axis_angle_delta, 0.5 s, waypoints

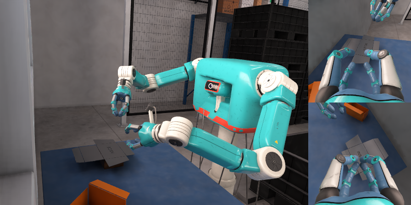R 573 -13 202, 29 61 -73, 54 -74 -40, 10, tips 0 -13 121, 9 0 121, 0 10 121, -9 0 121. L 560 188 179, 41 -83 -37, -58 -55 60, 35, tips 0 24 123, 24 0 123, 0 -24 123, -24 0 123. Base. Camera 771 946 500, -34 -91 -24, -94 33 7

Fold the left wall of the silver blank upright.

right position: 2.0 3.1 -7.1; rotation: -0.17 0.33 -0.93 29.6; gripper: 1.5; thumb: 0.0 -0.1 0.2; index: 0.6 0.0 0.2; middle: 0.0 0.4 0.2; ring: -0.6 0.0 0.2
left position: 2.6 -2.0 -8.5; rotation: 0.43 0.70 0.57 8.4; gripper: 3.6; thumb: 0.0 0.0 0.0; index: 0.1 0.0 0.0; middle: 0.0 -0.1 0.0; ring: -0.1 0.0 0.0
base: 0.0 0.0 0.0
